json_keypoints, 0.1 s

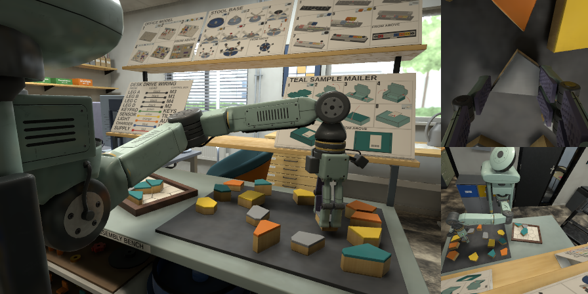R 614 -360 55, 1 0 -100, -89 -46 0, 55. Base. Camera 11 -396 310, 87 45 -18, 46 -89 1
{"arm": {"points": [612.9, -359.8, 175.0, 647.3, -342.9, 55.2, 580.3, -377.5, 54.8]}, "base": [0.0, 0.0, 0.000]}

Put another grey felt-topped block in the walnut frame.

{"arm": {"points": [613.6, -352.6, 207.0, 643.8, -337.8, 87.2, 584.9, -368.2, 86.9]}, "base": [0.0, 0.1, 0.000]}
